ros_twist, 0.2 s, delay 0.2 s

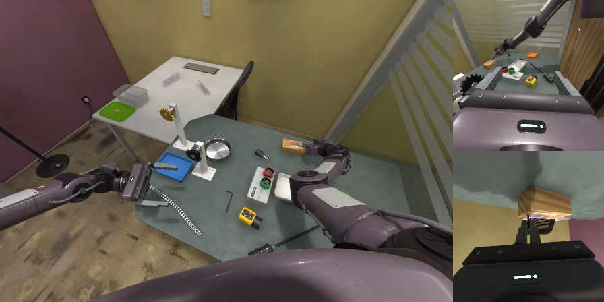R 615 -541 72, 81 7 -58, -10 99 -2, 5. L 406 112 263, -24 -97 -8, -97 24 -9, 110. Base. Head -11 52. Camera 130 -15 748, 60 -12 -79, -20 -98 0

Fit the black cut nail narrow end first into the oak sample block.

right_twist: {linear: {x: 0.002, y: 0.000, z: -0.018}, angular: {x: 0.00, y: 0.00, z: 0.00}}
right_gripper: {position: 0.000}
left_twist: {linear: {x: 0.000, y: 0.000, z: 0.000}, angular: {x: 0.00, y: 0.00, z: 0.00}}
left_gripper: {position: 0.110}
cmd_vel: {linear: {x: 0.000, y: 0.000}, angular: {z: 0.00}}
head: {pan: 0.00, tilt: 0.00}
